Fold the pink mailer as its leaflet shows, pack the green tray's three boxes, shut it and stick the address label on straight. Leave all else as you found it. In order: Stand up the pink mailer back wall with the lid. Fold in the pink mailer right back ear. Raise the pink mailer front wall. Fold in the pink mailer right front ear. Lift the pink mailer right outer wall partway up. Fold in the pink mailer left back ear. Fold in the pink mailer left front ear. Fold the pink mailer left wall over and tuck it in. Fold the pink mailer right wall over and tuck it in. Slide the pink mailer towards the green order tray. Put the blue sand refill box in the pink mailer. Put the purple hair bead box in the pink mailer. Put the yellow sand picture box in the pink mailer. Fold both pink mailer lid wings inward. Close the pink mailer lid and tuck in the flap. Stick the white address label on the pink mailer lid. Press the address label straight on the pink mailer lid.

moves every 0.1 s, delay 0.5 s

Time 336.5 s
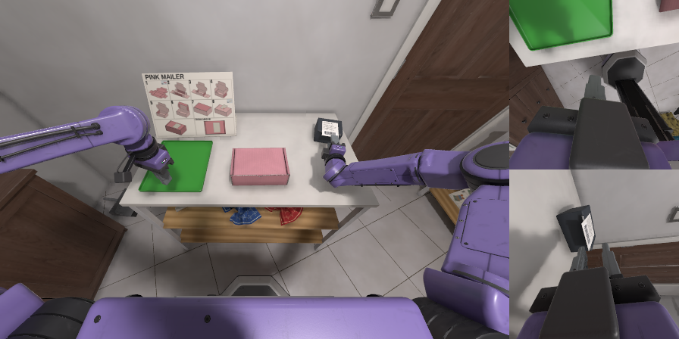C552 R587627389525514596503401513030e607557292 L432613326500600500594500466000e379545262 E500552

R504502518500500500494 L581505558516544477500
L582504557517544476500
R500500502500500500494 L582504558517544476500e541541553
L582504559517544476500e550547553
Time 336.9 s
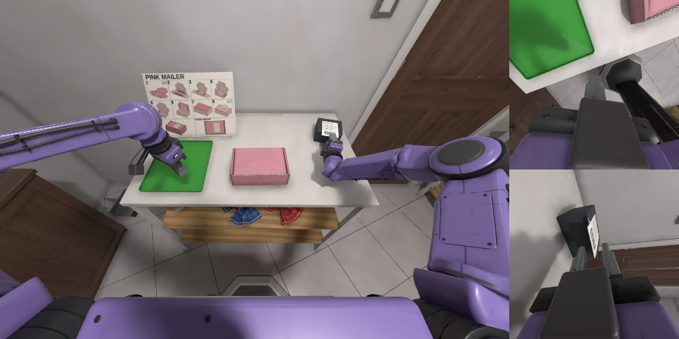C552 R590633401525514596503401513030e600560298 L445614336513599506582493444000e382545269 E500552

R500500501500500500494 L577504555516542477500e557550549
R500497499 L557503540512531482500e547540535
R499493496500500500496e496490500 L534502522
R498488493e494483499
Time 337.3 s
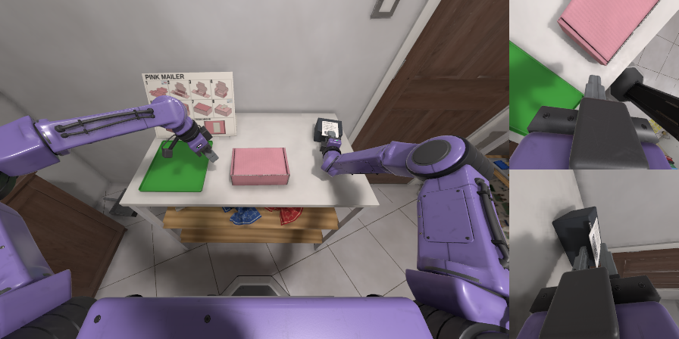C552 R591635407525514596503401513018e593563302 L469616354538592509546489412000e392550285 E500552

R497482491500500500497e495479498
R496476488
R495470484
R496460482
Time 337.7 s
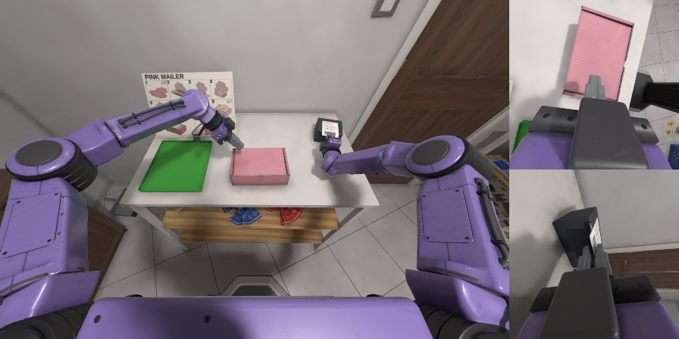C552 R591635407525514596503401513006e593563302 L490617369559581500505497400000e408564300 E500552

R491455479
R471463472500498500500
R447477465500495500500
R428490459500493500500
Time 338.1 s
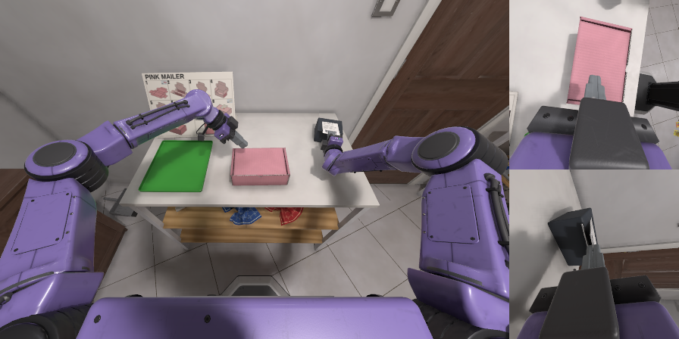C552 R591629404525514596503401514000e592558301 L492617371562579500501499400000e411567302 E500552

R419497457500492500500
R415499456501492500500
R415500456501491500500
R414501455500491500500
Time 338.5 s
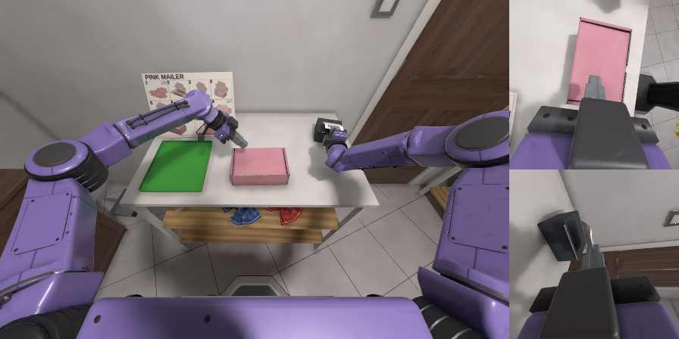C552 R586618398524514596503401514000e594547296 L492617371562579500501500400000e410567302 E500552

R414501455500491500500
R413501455500491500500e468509515
R413501455500491500500
R414501455500491500500
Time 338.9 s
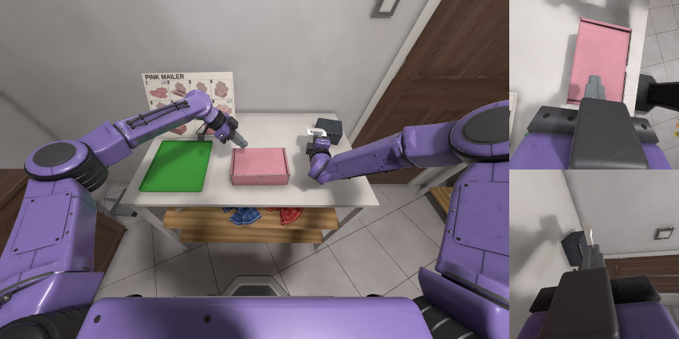C552 R559616383516514598502401514000e589542296 L492617371562579500501500400000e411567302 E500552

R419501457500492500500
R440501467500494500500
hold
R485500492
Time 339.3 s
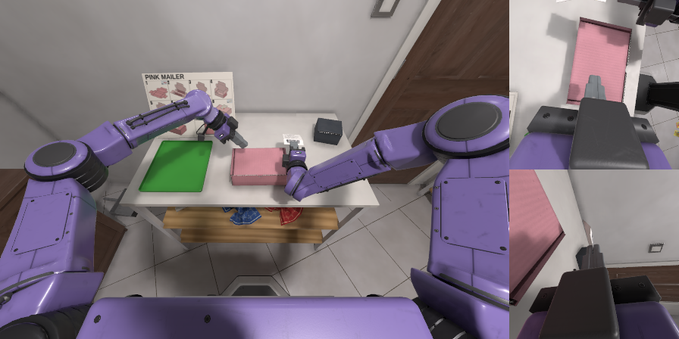C552 R536617371508514599501401514000e583543299 L492617371562579501501500400000e411567302 E500552

hold
hold
hold
R500508496 L500500500
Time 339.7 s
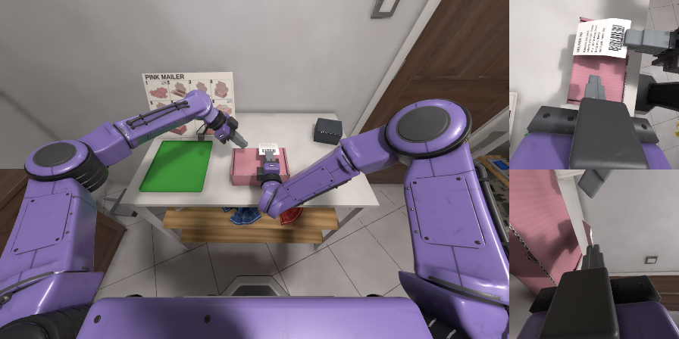C552 R514617359500514599500401514000e571546303 L492618371562579501501500400000e411567302 E500552

R501516493e498514505
R502522493e498520507
R502523496e496519506
R501522497e495519506
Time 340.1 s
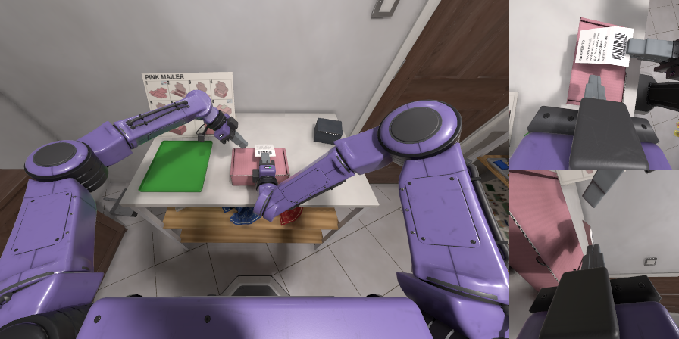C552 R511617358499514599500401514000e568547304 L492618371562579501501500400000e410567302 E500552

R500520496e494516505 L502500500
R499518494 L513502502
R500517494 L527506503
R500514495 L539509505500501500500
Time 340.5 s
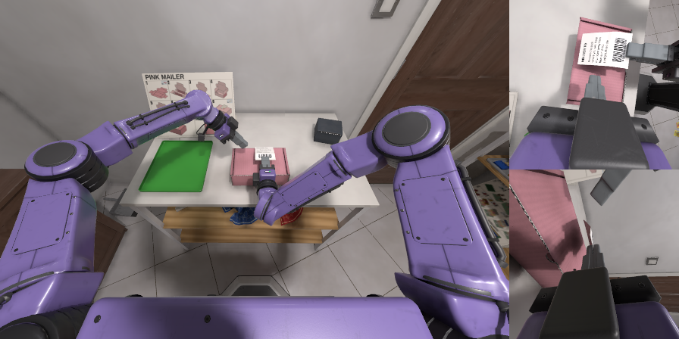C552 R512621356499514599500401514000e568550305 L492618371562579501501500400000e411567302 E500552

R501512497 L544510506
L545512506
R500504499 L542516505
L532525504
